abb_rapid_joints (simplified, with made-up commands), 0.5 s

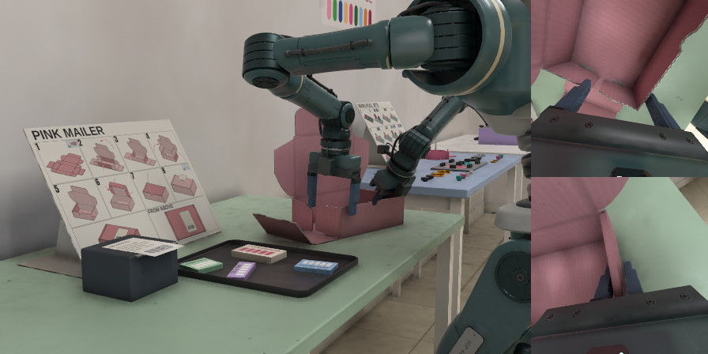R joints 82 30 -123 112 30 -65 109, 456 -120 27, 55 -2 -83, -2 -100 1, 20. L joints 86 31 -110 107 75 -69 2, 411 99 71, 7 0 -100, -98 -20 -7, 96. Torso joints 416. Base. Camera -504 1108 326, 74 -66 -14, -66 -75 -1
T_ROB_R: MoveAbsJ [82.1,30.0,-123.3,111.6,29.8,-65.4,108.9], v10, fine, tool0;
T_ROB_R: g_MoveTo 19.7;
T_ROB_L: MoveAbsJ [85.9,30.7,-110.1,107.5,75.4,-69.3,2.5], v10, fine, tool0;
T_ROB_L: g_MoveTo 96.0;
Set_torso [415.9];
Set_base [0.0,0.0,0.0];

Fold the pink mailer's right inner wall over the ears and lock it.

T_ROB_R: MoveAbsJ [79.5,28.9,-124.3,110.6,24.3,-67.9,111.7], v30, fine, tool0;
T_ROB_R: g_MoveTo 0.0;
T_ROB_L: MoveAbsJ [86.2,30.9,-109.9,108.1,75.5,-69.7,2.8], v10, fine, tool0;
T_ROB_L: g_MoveTo 108.1;
Set_base [0.2,0.1,0.0];
